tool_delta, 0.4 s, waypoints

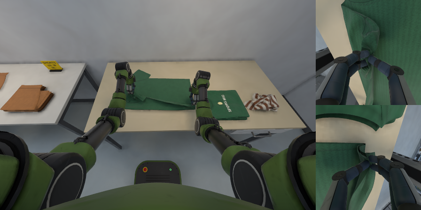R 281 741 486, 0 84 -54, 21 -53 -82, 0, tips 0 -6 140, 12 8 144, -12 11 145. L -210 713 573, 0 93 -36, 27 35 90, 0, tips 0 6 142, 12 -6 144, -12 -5 143. Base. Head 0 57. Camera 1606, 0 84 54, 100 0 0

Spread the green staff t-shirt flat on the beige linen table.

R503489515495499500500t500518490i500482491m500481491 L509529526502499500500t500479488i500516492m500515492 B500500500 E499500
